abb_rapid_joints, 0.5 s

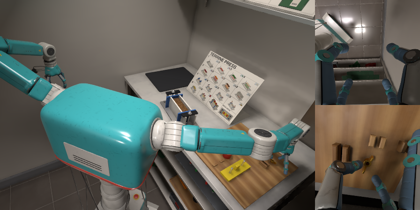R joints 41 89 -54 45 -76 80 -142, 353 -764 56, 1 0 -100, 31 -95 0, 28, tips 0 -21 123, 91 0 113, 0 20 123, -95 0 110. L joints 40 135 -50 127 -59 68 103, 250 504 189, 0 0 -100, -7 100 0, 89, tips 0 51 123, 51 0 123, 0 -51 123, -51 0 123. Torso joints 436. Base. Camera -441 -366 831, 74 25 -62, 36 -93 6
T_ROB_R: MoveAbsJ [40.8,88.6,-54.1,45.3,-75.7,79.6,-142.4], vmax, fine, tool0;
T_ROB_R: g_MoveTo 27.7;
T_ROB_R: Set_thumb [0.0,-20.9,123.1];
T_ROB_R: Set_index [91.0,0.0,113.1];
T_ROB_R: Set_middle [0.0,20.2,123.0];
T_ROB_R: Set_ring [-94.7,0.0,109.8];
T_ROB_L: MoveAbsJ [40.1,135.1,-49.7,126.9,-59.0,67.9,103.2], vmax, fine, tool0;
T_ROB_L: g_MoveTo 89.3;
T_ROB_L: Set_thumb [0.0,51.4,123.0];
T_ROB_L: Set_index [50.8,0.0,123.3];
T_ROB_L: Set_middle [0.0,-51.3,123.2];
T_ROB_L: Set_ring [-51.2,0.0,123.2];
Set_torso [436.0];
Set_base [0.0,0.0,0.0];

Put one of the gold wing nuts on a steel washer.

T_ROB_R: MoveAbsJ [39.9,87.4,-54.1,44.5,-75.5,78.4,-142.9], vmax, fine, tool0;
T_ROB_R: Set_thumb [0.0,-20.7,122.7];
T_ROB_R: Set_index [93.8,0.0,110.4];
T_ROB_R: Set_middle [0.0,20.6,123.1];
T_ROB_R: Set_ring [-96.6,0.0,108.8];
T_ROB_L: g_MoveTo 89.7;
T_ROB_L: Set_thumb [0.0,51.8,122.9];
T_ROB_L: Set_index [51.8,0.0,123.2];
T_ROB_L: Set_middle [0.0,-51.7,123.1];
T_ROB_L: Set_ring [-51.7,0.0,123.1];
